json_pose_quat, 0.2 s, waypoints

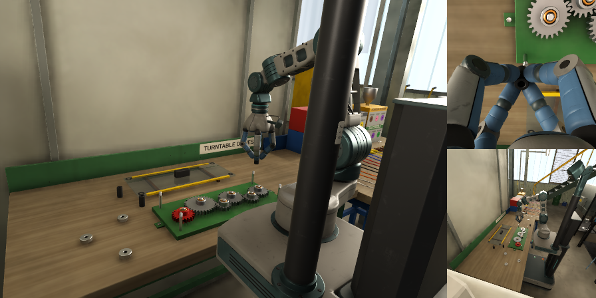R 413 -158 131, -3 -3 -100, 71 71 -4, 12, tips 0 -16 155, 17 0 154, 0 15 154, -15 0 154. Base. Camera -290 505 443, 77 -56 -30, -57 -82 6
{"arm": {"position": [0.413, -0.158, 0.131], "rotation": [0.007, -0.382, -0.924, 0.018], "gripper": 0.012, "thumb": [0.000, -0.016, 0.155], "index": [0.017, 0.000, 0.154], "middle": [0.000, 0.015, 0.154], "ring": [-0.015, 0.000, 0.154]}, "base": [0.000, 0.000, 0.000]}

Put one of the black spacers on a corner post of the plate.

{"arm": {"position": [0.419, -0.153, 0.131], "rotation": [0.006, -0.382, -0.924, 0.016], "gripper": 0.000, "thumb": [0.000, -0.011, 0.152], "index": [0.006, 0.000, 0.149], "middle": [0.000, 0.005, 0.148], "ring": [-0.004, 0.000, 0.149]}}
